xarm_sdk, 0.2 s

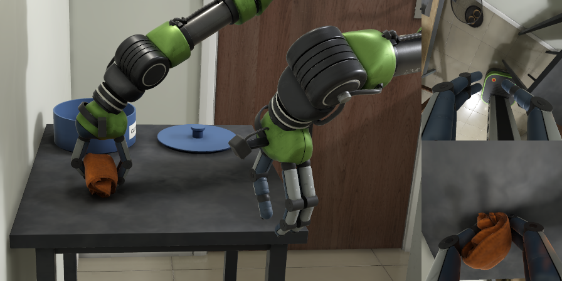R 622 -165 16, 0 0 -100, -98 21 0, 10, tips 0 -13 144, 12 14 146, -12 14 145. L 472 239 112, 0 0 -100, 15 -99 0, 33, tips 0 26 145, 12 -24 146, -12 -24 147. Base. Camera 887 1009 523, -35 -87 -33, -93 36 4
right.set_servo_cartesian([621.6, -164.9, 15.7, 179.8, -0.2, -102.1])
right.set_gripper_position(69)
right.move_thumb(0.0, -13.2, 144.1)
right.move_index(11.5, 13.9, 145.8)
right.move_middle(-11.5, 14.4, 145.4)
left.set_servo_cartesian([472.2, 239.2, 111.8, -180.0, -0.1, 8.7])
left.set_gripper_position(223)
left.move_thumb(0.0, 25.8, 145.3)
left.move_index(11.5, -24.4, 146.5)
left.move_middle(-11.5, -24.4, 146.5)
base.move(0.0, 0.0, 0.0)

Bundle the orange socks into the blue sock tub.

right.set_servo_cartesian([621.4, -164.9, 22.6, 179.8, -0.2, -102.1])
right.set_gripper_position(0)
right.move_thumb(0.0, -5.2, 140.8)
right.move_index(11.5, 6.7, 143.8)
right.move_middle(-11.5, 8.2, 143.5)
left.set_servo_cartesian([472.5, 239.3, 111.7, -180.0, 0.0, 8.7])
left.set_gripper_position(226)
left.move_thumb(0.0, 25.9, 145.9)
left.move_middle(-11.5, -25.1, 146.2)
base.move(0.1, -0.1, 0.0)
